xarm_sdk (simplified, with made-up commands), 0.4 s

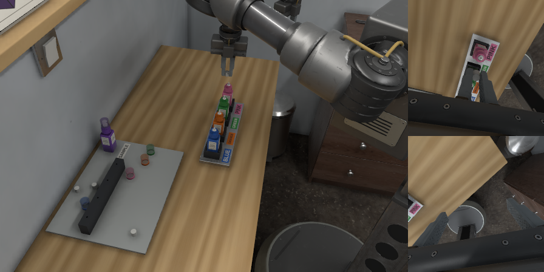R 541 -266 204, 0 0 -100, 0 -100 0, 110. L 543 50 173, 0 0 -100, -82 -57 0, 13. Base. Camera -69 847 815, 48 -55 -68, -73 -68 3
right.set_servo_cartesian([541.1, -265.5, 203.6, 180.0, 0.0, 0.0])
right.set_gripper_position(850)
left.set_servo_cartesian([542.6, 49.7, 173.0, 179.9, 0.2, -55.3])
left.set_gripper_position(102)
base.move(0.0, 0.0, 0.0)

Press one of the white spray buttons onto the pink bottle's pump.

right.set_servo_cartesian([541.1, -265.4, 203.6, 180.0, 0.0, 0.0])
left.set_servo_cartesian([545.4, 31.0, 159.1, 180.0, -0.1, -55.3])
left.set_gripper_position(49)
base.move(0.1, 0.0, 0.0)
